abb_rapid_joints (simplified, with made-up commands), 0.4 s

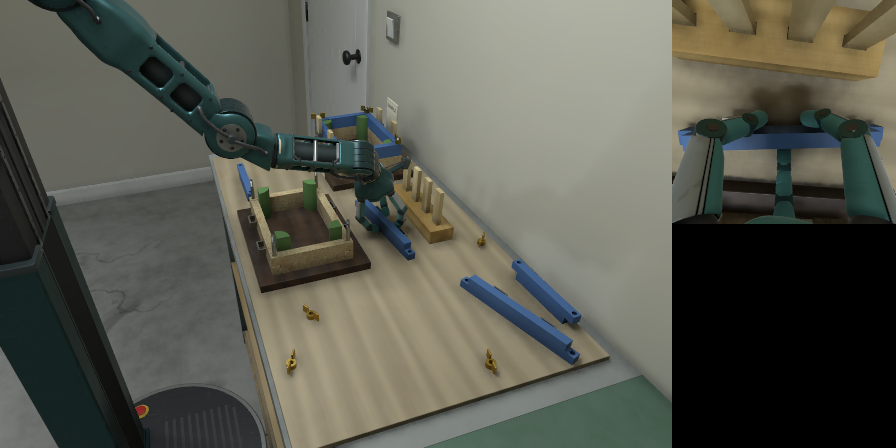R joints 3 32 44 50 -54 81, 630 38 40, 31 0 -95, -37 -92 -12, 46, tips 0 -31 153, 27 16 153, -27 15 152. Torso joints 836. Base. Camera 216 -878 709, 25 79 -56, 95 -31 -2
MoveAbsJ [3.4,31.6,44.4,49.7,-54.5,81.1], v10, fine, tool0;
g_MoveTo 45.8;
Set_thumb [0.0,-31.3,152.5];
Set_index [27.1,15.6,152.5];
Set_middle [-26.8,15.5,152.3];
Set_torso [835.9];
Set_base [0.0,0.0,0.0];

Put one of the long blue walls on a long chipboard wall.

MoveAbsJ [3.4,31.7,44.1,49.8,-54.3,80.8], v10, fine, tool0;
g_MoveTo 32.7;
Set_thumb [0.0,-22.3,152.5];
Set_index [20.1,11.6,152.5];
Set_middle [-19.8,11.5,152.3];
